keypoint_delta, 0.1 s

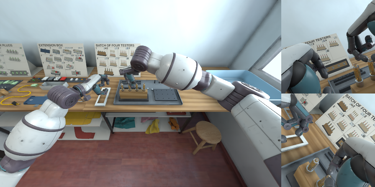R -74 404 493, -1 100 1, -49 -2 87, 0, tips 24 42 133, 27 70 135, 9 55 78. L -218 410 472, 39 80 45, -7 52 -85, 10, tips 24 -36 133, 26 -80 135, 9 -54 92. Base. Head 0 45. Camera 545, 0 71 71, 100 0 0

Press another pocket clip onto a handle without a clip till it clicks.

R500510500498500504502500496t501509497i501492496m500500500 L500501501500500500500500500t500500500m499500500 B500500500
